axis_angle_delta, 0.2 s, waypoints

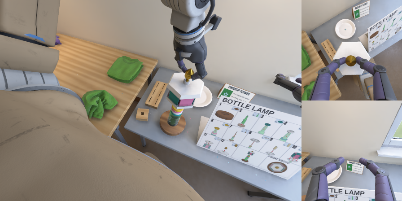R 568 -121 395, 88 35 -34, 37 -93 -1, 38, tips 0 -27 146, 0 27 146. L 379 136 402, 37 -9 -93, -24 -97 0, 20, tips 0 16 146, 0 -20 146. Base. Head 40 55. Camera 76 46 666, 44 37 -82, 64 -77 0

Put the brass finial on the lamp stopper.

right position: 0.0 0.0 0.0; gripper: 3.8; thumb: 0.0 0.0 0.0; index: 0.0 0.0 0.0
left position: 0.0 0.0 0.0; gripper: 0.5; thumb: 0.0 -1.3 -0.5; index: 0.0 1.9 -0.7
base: 0.0 0.0 0.0
